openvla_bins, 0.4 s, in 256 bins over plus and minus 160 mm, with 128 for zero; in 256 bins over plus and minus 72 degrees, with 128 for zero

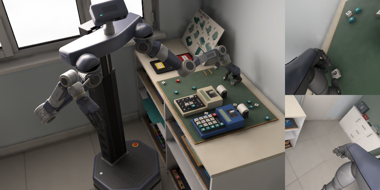R -230 120 1624, 7 78 62, 74 37 -56, 96, tips 15 -12 123, 21 106 124, 4 106 125, -13 107 122, -28 104 102. L 606 -87 2257, 7 78 62, -87 -26 43, 20, tips 17 -22 107, 17 -71 108, 6 -43 74, -10 -40 66, -21 -39 60. Base. Camera 1406, -7 -78 -62

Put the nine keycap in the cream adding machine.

128 128 128 128 128 128 255 128 128 128 128 128 128 128 128 128 128 128 128 128 128 128 130 136 136 128 128 128 30 128 123 128 129 135 128 128 128 128 128 128 128 128 128 128 128 128 128
